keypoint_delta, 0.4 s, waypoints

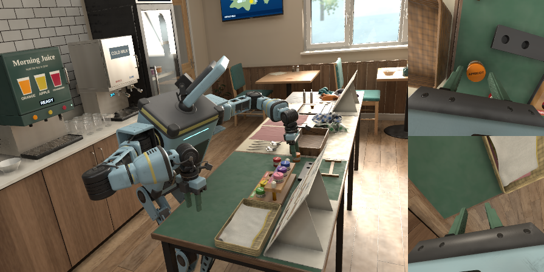R -113 636 1047, -1 100 0, 75 1 -66, 41. L 417 719 1618, 12 99 -6, -47 0 -88, 57. Base. Camera 769, -4 33 94, 99 12 0

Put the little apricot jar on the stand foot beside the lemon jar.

R500500500 L500517499
